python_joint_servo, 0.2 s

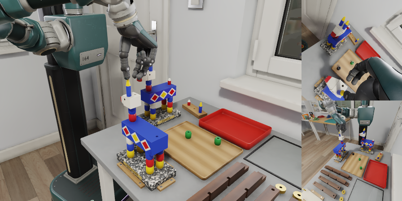R joints 121 54 -106 93 126 -81 -45, 502 -188 274, -2 -21 -98, 10 97 -21, 20, tips 15 30 124, 23 65 125, 6 64 125, -10 41 66, -21 39 60. Torso joints 565. Camera 876 -627 457, -53 74 -41, 82 58 -1
arm.servo_j([2.114, 0.937, -1.842, 1.629, 2.194, -1.418, -0.793])
arm.gripper.move(0.020)
arm.move_thumb(0.015, 0.030, 0.124)
arm.move_index(0.023, 0.065, 0.125)
arm.move_middle(0.006, 0.064, 0.125)
arm.move_ring(-0.010, 0.041, 0.066)
arm.move_little(-0.021, 0.039, 0.060)
torso.move(0.565)

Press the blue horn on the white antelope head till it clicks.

arm.servo_j([2.093, 0.944, -1.844, 1.646, 2.179, -1.393, -0.792])
